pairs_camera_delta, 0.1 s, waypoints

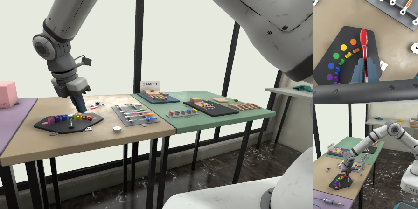R -269 15 580, 8 80 59, 91 18 -37, 7. Camera 1060, 7 -96 -28

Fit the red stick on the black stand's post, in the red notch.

position x=-1 y=+9 z=+4 rotation rx=+0.0 ry=-0.5 rz=-0.1 grip=-7
